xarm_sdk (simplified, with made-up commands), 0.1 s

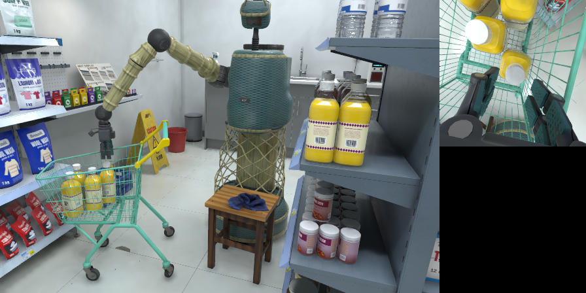R 686 -621 633, 0 0 -100, -85 -52 0, 55. Base. Camera 1943 590 1195, -88 -37 -29, -40 92 2
arm.set_servo_cartesian([685.9, -620.8, 632.6, 180.0, 0.3, -58.6])
arm.set_gripper_position(418)
base.move(0.0, 0.0, 0.0)

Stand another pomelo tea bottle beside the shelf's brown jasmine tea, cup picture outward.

arm.set_servo_cartesian([686.0, -620.7, 628.0, 180.1, 0.1, -58.7])
